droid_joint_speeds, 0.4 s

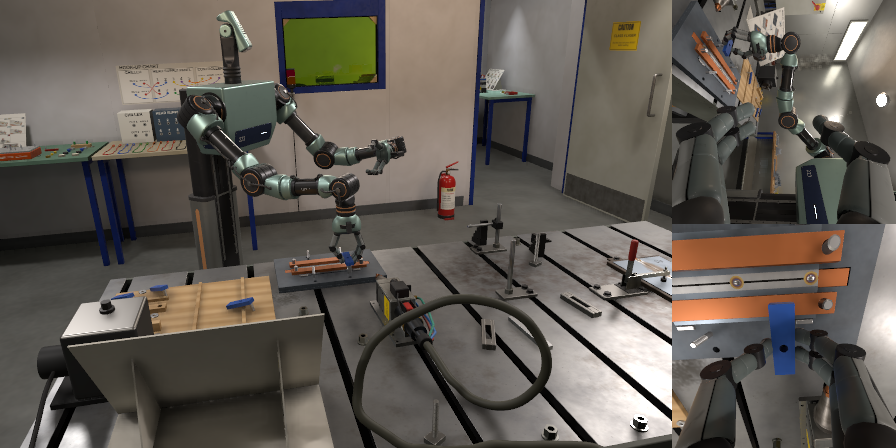R joints 45 1 52 2 -97 -39, 640 -247 73, 0 1 -100, 78 62 1, 18, tips 0 -18 145, 12 17 147, -12 17 147. L joints 30 19 74 107 -99 100, 546 144 295, -6 -100 -4, -7 -4 100, 64, tips 0 41 146, 12 -40 147, -12 -40 147. Torso joints 774. Base. Camera 1293 -1522 707, -45 83 -34, 88 46 -4

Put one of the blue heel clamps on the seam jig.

[0.02, 0.00, -0.09, 0.00, 0.06, 0.00, 0.98, 0.000, 0.000, 0.000, 0.000, 0.000, 0.000, 0.000, 0.000, 0.000, 0.00, 0.00, 0.00, 0.00, 0.00, 0.00, 0.49, 0.000, 0.000, 0.000, 0.000, 0.000, 0.000, 0.000, 0.000, 0.000, 0.000, 0.000, 0.000, 0.000]
